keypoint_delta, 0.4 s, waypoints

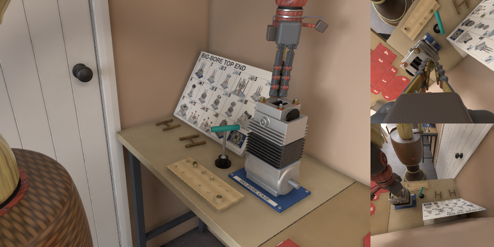R 253 278 789, -1 100 0, 15 0 99, 12. Base. Camera 562, 0 44 90, 100 0 0

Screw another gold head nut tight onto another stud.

R499500500485500514518500485 B500500500
